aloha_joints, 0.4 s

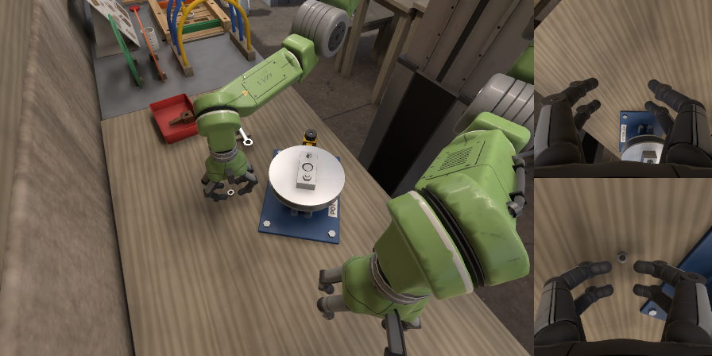R joints -17 13 21 53 147 104 -5, 527 -61 835, 1 0 -100, -98 19 -1, 26, tips 19 -21 131, 18 21 131, -18 21 130, -18 -22 130. L joints 17 -10 52 68 125 142 -111, 473 317 975, 0 0 -100, 78 -62 0, 69, tips 18 42 146, 18 -43 147, -18 -43 146, -18 43 146. Torso joints 838. Base. Camera 635 324 1416, -29 -52 -80, -87 49 0
[0.293, -0.181, 0.913, 1.185, 2.176, 2.471, -1.929, 0.55, 0.018, 0.042, 0.146, 0.018, -0.043, 0.147, -0.018, -0.043, 0.146, -0.018, 0.043, 0.146, -0.298, 0.226, 0.366, 0.920, 2.569, 1.818, -0.081, 0.21, 0.019, -0.021, 0.131, 0.018, 0.021, 0.131, -0.018, 0.021, 0.130, -0.018, -0.022, 0.130, 0.838, 0.000, 0.000, 0.000]

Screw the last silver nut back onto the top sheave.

[0.292, -0.182, 0.929, 1.187, 2.149, 2.506, -1.956, 0.55, 0.018, 0.043, 0.146, 0.018, -0.043, 0.147, -0.018, -0.043, 0.146, -0.018, 0.043, 0.146, -0.301, 0.262, 0.323, 0.893, 2.587, 1.785, -0.054, 0.21, 0.019, -0.021, 0.131, 0.018, 0.021, 0.131, -0.018, 0.021, 0.130, -0.018, -0.022, 0.130, 0.831, 0.000, 0.000, 0.000]
